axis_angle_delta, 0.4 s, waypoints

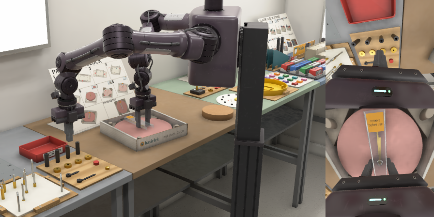R 342 -50 49, 0 0 -100, -62 -78 0, 39. L 542 283 102, 0 0 -100, -68 -74 0, 0. Base. Camera -104 1829 802, 18 -93 -33, -98 -19 1

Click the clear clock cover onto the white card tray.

right position: 0.0 0.0 -0.3; rotation: 0.28 0.79 -0.55 0.1; gripper: 3.0
left position: 0.0 0.0 0.0
base: 0.0 0.0 0.0
